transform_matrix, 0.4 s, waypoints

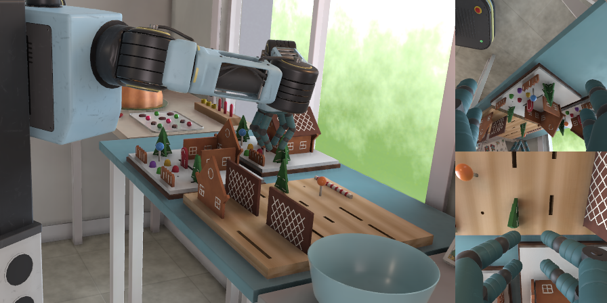R 544 -249 963, -1 1 -100, -87 50 1, 21, tips 19 -18 131, 19 18 131, -19 18 131, -19 -18 131. L 468 328 1044, 10 -43 -90, 98 22 1, 112, tips 19 66 131, 19 -66 131, -19 -66 131, -19 66 131. Base. Camera -704 -878 1352, 82 50 -29, 53 -84 6
right matrix: -0.502 -0.865 -0.006 0.544 -0.865 0.501 0.008 -0.249 -0.004 0.009 -1.000 0.963; gripper: 0.021; thumb: 0.019 -0.018 0.131; index: 0.019 0.018 0.131; middle: -0.019 0.018 0.131; ring: -0.019 -0.018 0.131
left matrix: -0.195 0.976 0.102 0.468 0.875 0.220 -0.431 0.328 -0.443 0.006 -0.897 1.044; gripper: 0.112; thumb: 0.019 0.066 0.131; index: 0.019 -0.066 0.131; middle: -0.019 -0.066 0.131; ring: -0.019 0.066 0.131
base: 0.000 0.000 0.000

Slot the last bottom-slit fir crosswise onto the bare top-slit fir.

right matrix: -0.508 -0.861 -0.003 0.559 -0.861 0.508 -0.001 -0.281 0.003 0.002 -1.000 0.946; gripper: 0.020; ring: -0.019 -0.019 0.131
left matrix: -0.195 0.976 0.102 0.468 0.876 0.220 -0.430 0.327 -0.442 0.005 -0.897 1.044
